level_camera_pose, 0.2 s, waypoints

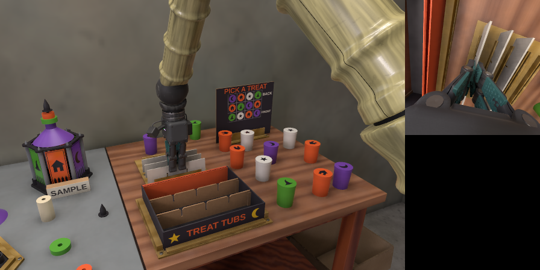R -84 454 818, 0 100 -1, -39 1 92, 2. Base. Camera 1302, -1 40 92, 100 1 0
R479613455500600499461501592002 B500500500

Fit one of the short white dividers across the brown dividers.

R479611455501600500461501592000
